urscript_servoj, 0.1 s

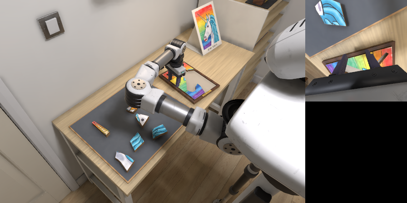R joints -23 97 91 105 84 87 -159, 672 -244 68, 1 0 -100, 98 -21 1, 54. Torso joints 530. Base. Camera 188 458 842, 45 -49 -74, -74 -67 0
servoj([-0.4025, 1.7004, 1.5915, 1.8305, 1.4587, 1.5133, -2.7797])
rq_move(130)
set_torso([0.530])
set_base([0.000, 0.000, 0.0000])

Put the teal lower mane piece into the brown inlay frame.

servoj([-0.6043, 1.7113, 1.5738, 2.0354, 1.4472, 1.5058, -2.7525])
